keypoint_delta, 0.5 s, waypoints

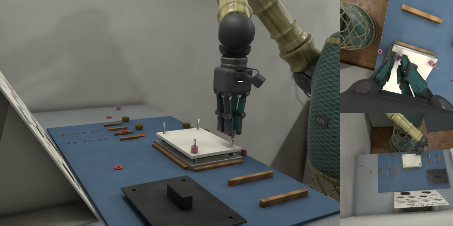R 158 248 868, 1 100 0, -88 1 -47, 15. Base. Camera 342, 1 24 97, 100 -3 0

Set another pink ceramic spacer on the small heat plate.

R501512501493500496505500502 B500500500
